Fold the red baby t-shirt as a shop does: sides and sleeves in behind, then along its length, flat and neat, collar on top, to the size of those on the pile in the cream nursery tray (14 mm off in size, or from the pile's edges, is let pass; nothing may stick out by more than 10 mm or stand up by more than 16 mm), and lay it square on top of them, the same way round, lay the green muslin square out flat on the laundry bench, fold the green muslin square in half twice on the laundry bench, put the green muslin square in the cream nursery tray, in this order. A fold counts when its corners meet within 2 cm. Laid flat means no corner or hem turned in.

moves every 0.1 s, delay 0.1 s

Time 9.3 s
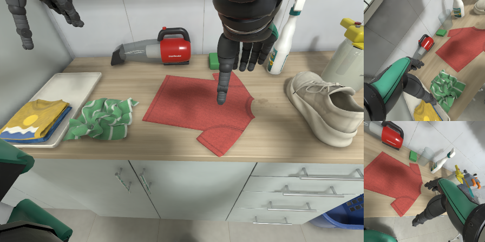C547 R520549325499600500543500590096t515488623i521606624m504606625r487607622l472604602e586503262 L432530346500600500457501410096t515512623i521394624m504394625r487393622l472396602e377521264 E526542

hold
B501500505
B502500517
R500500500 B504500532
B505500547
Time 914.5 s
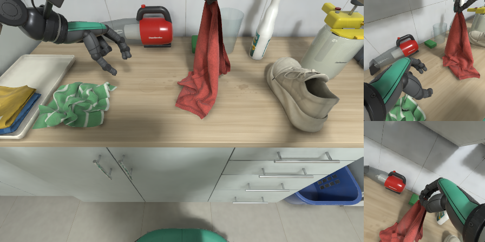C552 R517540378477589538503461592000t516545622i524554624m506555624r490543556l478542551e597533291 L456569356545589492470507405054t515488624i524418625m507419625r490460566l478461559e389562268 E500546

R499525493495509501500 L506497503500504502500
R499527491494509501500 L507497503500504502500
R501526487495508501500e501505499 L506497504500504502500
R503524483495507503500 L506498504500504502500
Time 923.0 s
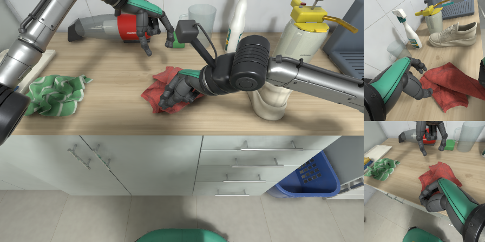C552 R489578325437575479492521597000t516547622i524553625m506554624r490543556l478542551e602552283 L484568372518596478423500436054t515488624i524419625m507419625r490460566l478461559e421552297 E500546

L538508494499508499500i500501500m500501500
L538509494499508499500
L536510494499508499500t501495500i500503500m500503500r500500499
L533511493499509499500t500499500i500501500m499500500r499500500
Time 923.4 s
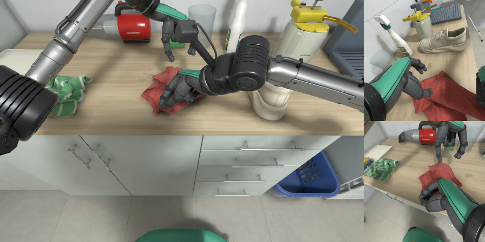C552 R489578325437575479492521597000t516547622i524553625m506554624r490543556l478542551e602552283 L500572369516595474416500446052t515487624i524420625m506420625r490460566l478461559e432552300 E500546

L529512493499509498500t500495500i500502500m500502500r500500499
L525512494498509498500t500501500i499500500m501500500r500500501
L520512495499508499500i499500500m501500500
L516512495499506499500i500499500
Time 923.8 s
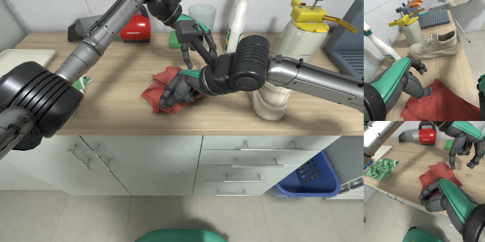C552 R489578325437575479492521597000t516547622i524553625m506554624r490543556l478542551e602552283 L513577366514594469409500458047t515484624i523421625m507421625r490460566l478461559e443551302 E500546

L513513495499503499500i501500500
L510514495
L508514495
L507513495
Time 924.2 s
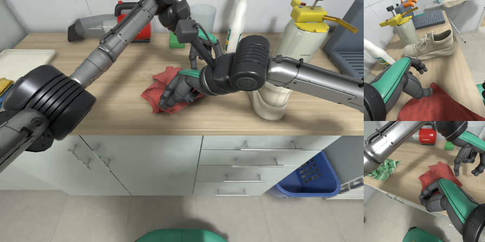C552 R489578325437575479492521597000t516547622i524553625m506554624r490543556l478542551e602552283 L518583364514594468407501462049t515485624i524421625m507421625r490460566l478461559e448552301 E500546

L505513496
L503512496
L501511496
L500509497
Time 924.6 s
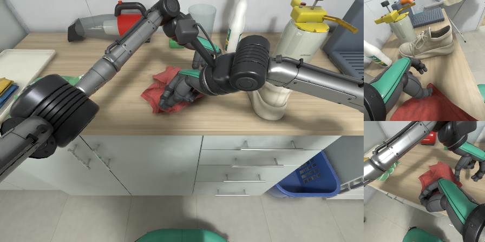C552 R489578325437575479492521597000t516547622i524553625m506554624r490543556l478542551e602552283 L520589362514594468407501462049t515485624i524421625m507421625r490460566l478461559e448556300 E500546

L500505498
L500502499
hold
hold
L500502500500501500500
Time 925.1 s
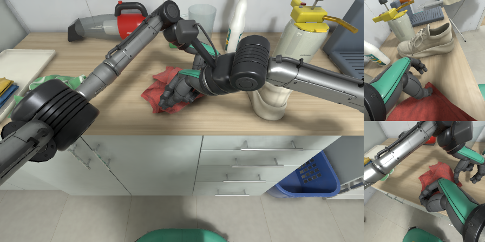C552 R489578325437575479492521597000t516547622i524553625m506554624r490543556l478542551e602552283 L520591362514594468407501462049t515485624i524421625m507421625r490460566l478461559e447558299 E500546

L499504500t500499500
L499506500501501500500m499501500
L499507500501502499500
L499508500
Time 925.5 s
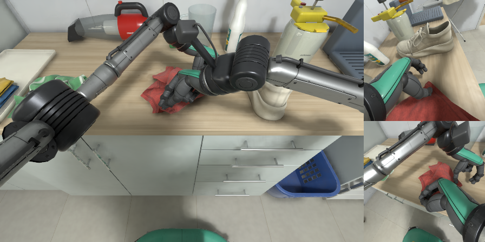C552 R489578325437575479492521597000t516547622i524553625m506554624r490543556l478542551e602552283 L520593362513594469407501463049t515485624i524421625m507421625r490460566l478461559e448558299 E500546

L499508500500502500500
L499508500500502500500i500501500m500501500
L499508500
L499507500500501499500
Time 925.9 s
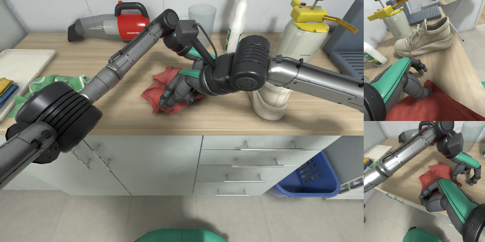C552 R489578325437575479492521597000t516547622i524553625m506554624r490543556l478542551e602552283 L519596362513594468406502466048t515485624i524421625m506422625r490460566l478461559e449559299 E500546

L499505500
L500503499
hold
Lt500499500
